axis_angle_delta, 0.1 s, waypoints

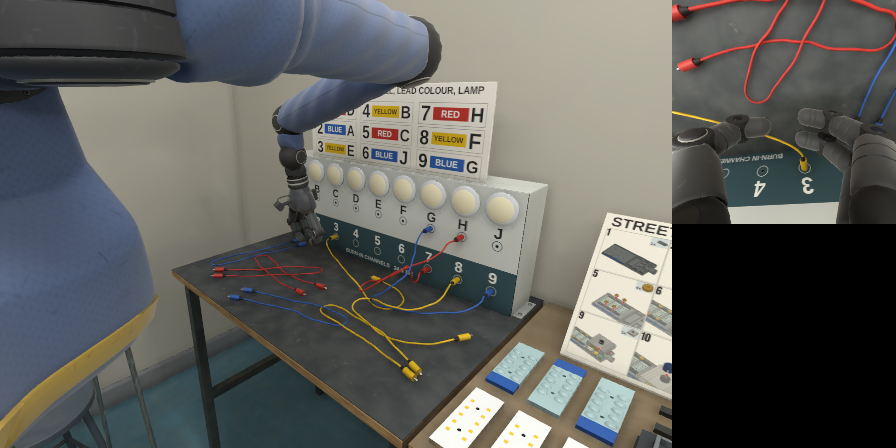R 868 -64 76, 12 -10 -99, 63 77 -1, 30, tips 0 -27 158, 15 25 160, -15 25 160. Base. Camera -148 -495 511, 89 31 -33, 32 -95 -1

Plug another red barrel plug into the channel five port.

position: -5.2 -1.8 -0.6; rotation: 0.03 0.05 -1.00 20.0; gripper: 3.0; thumb: 0.0 0.0 0.0; index: 0.0 0.0 0.0; middle: 0.0 0.0 0.0
base: 0.0 0.0 0.0
